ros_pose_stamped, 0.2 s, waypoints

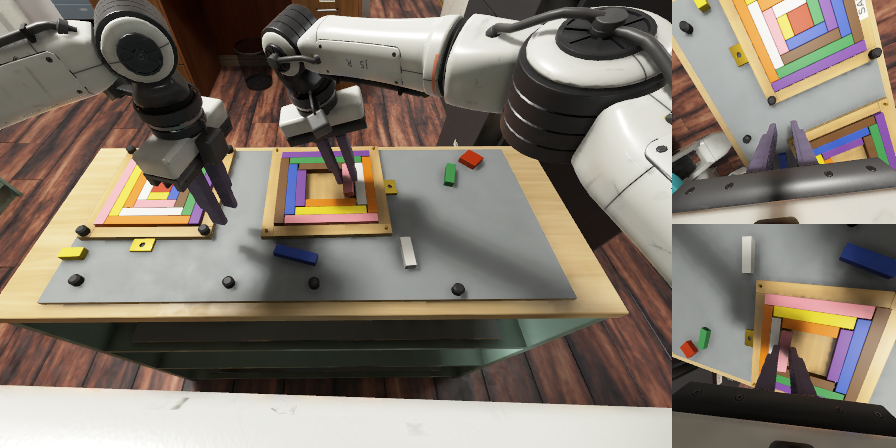R 550 -6 52, 7 -28 -96, -4 96 -28, 18. L 435 200 81, 0 0 -100, 97 -24 0, 26. Base. Head 2 55. Camera 142 2 462, 58 2 -82, 3 -100 0
right_pose: {position: {x: 0.5501, y: -0.0059, z: 0.0522}, orientation: {x: -0.024, y: 0.989, z: -0.143, w: 0.031}}
right_gripper: {position: 0.0179}
left_pose: {position: {x: 0.4350, y: 0.1997, z: 0.0813}, orientation: {x: -0.786, y: -0.618, z: 0.000, w: 0.001}}
left_gripper: {position: 0.0259}
base: {forward: 0.0000, left: 0.0000, turn_left: 0.000}
head: {pan: 0.029, tilt: 0.958}

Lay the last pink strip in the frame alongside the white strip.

right_pose: {position: {x: 0.5483, y: -0.0067, z: 0.0483}, orientation: {x: -0.025, y: 0.989, z: -0.143, w: 0.025}}
right_gripper: {position: 0.0000}
left_pose: {position: {x: 0.4350, y: 0.1998, z: 0.0813}, orientation: {x: -0.786, y: -0.618, z: -0.001, w: 0.001}}
